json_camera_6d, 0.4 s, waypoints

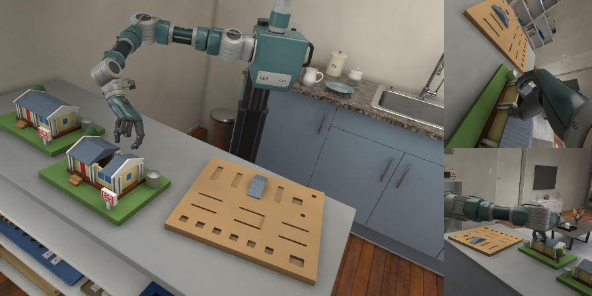R -301 -20 1001, -22 95 21, 88 28 -37, 53, tips 15 13 125, 24 80 125, 7 81 125, -10 40 66, -21 39 59. Base. Camera 1538, 15 -84 -53
{"arm": {"position": [-0.301, -0.020, 1.001], "rotation": [0.412, -0.108, 0.905, 0.885, 0.285, -0.369], "gripper": 0.053, "thumb": [0.015, 0.013, 0.125], "index": [0.024, 0.080, 0.125], "middle": [0.007, 0.081, 0.125], "ring": [-0.010, 0.040, 0.066], "little": [-0.021, 0.039, 0.059]}, "base": [0.000, 0.000, 0.000]}

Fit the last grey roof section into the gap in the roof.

{"arm": {"position": [-0.144, 0.001, 1.009], "rotation": [0.355, -0.111, 0.928, 0.905, 0.288, -0.312], "gripper": 0.053, "thumb": [0.015, 0.013, 0.125], "index": [0.024, 0.080, 0.125], "middle": [0.007, 0.080, 0.125], "ring": [-0.010, 0.040, 0.066], "little": [-0.021, 0.040, 0.059]}, "base": [0.000, 0.000, 0.000]}
